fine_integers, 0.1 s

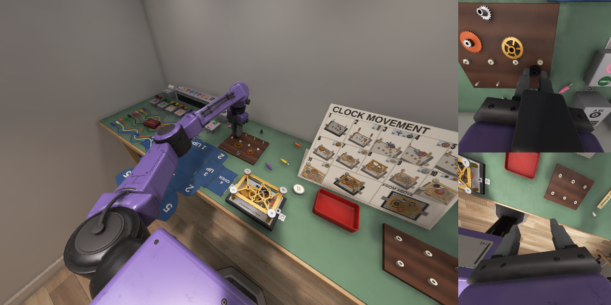R 370 -247 315, 0 0 -100, 46 -89 0, 62. L 658 336 41, 0 0 -100, 22 98 0, 22. Base. Head 32 46. Camera 118 43 536, 58 37 -72, 53 -85 0
37016,-24659,31503,-30519,-7451,-54,6183,65837,33643,4122,3466,31223,37,2172,0,0,0,5608,8105

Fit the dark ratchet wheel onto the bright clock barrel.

37020,-24666,31501,-30520,-7451,-54,6183,65850,33644,3105,3453,31223,29,2172,1,0,-2,5606,8105
